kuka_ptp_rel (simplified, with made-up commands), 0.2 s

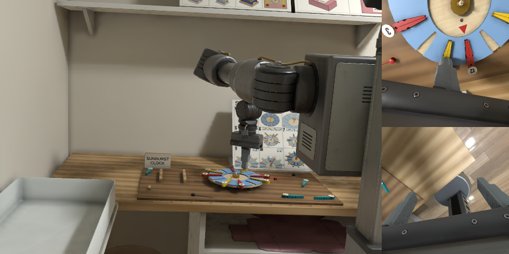R joints 134 43 -118 132 -71 26 -154, 403 -284 258, 0 0 -100, -50 -87 0, 110. L joints 96 22 -114 80 -69 9 119, 590 216 56, 0 0 -100, 51 86 0, 0. Torso joints 708. Camera -963 526 488, 98 -6 -19, -6 -100 5

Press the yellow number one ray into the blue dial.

R: PTP_REL {A1 -0.07, A2 -0.07, A3 -0.03, A4 -0.15, A5 0.00, A6 -0.01, A7 -0.09}
L: PTP_REL {A1 -0.91, A2 -0.13, A3 -0.14, A4 -0.50, A5 0.54, A6 -0.54, A7 -0.26}
